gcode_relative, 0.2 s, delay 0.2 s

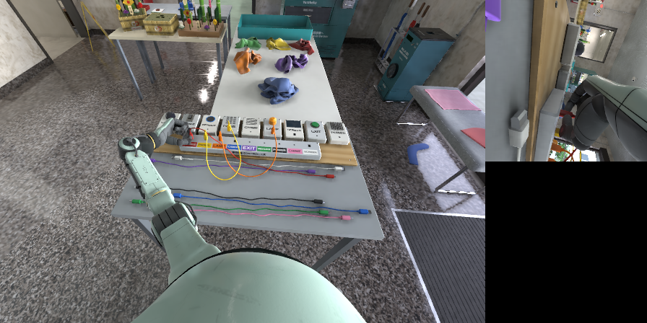R 732 296 57, 31 -86 -40, 95 28 12, 0, tips 20 43 128, 24 69 132, 8 54 76, -14 52 68. Base. Camera 106 9 677, 63 7 -77, 11 -99 0

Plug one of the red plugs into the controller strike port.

G91 G1 X0.0 Y0.0 Z0.0 A0.0 B0.0 C0.0 S4.2
M100 (thumb) 0.1 -3.3 0.3
M100 (index) 0.1 2.6 -0.8
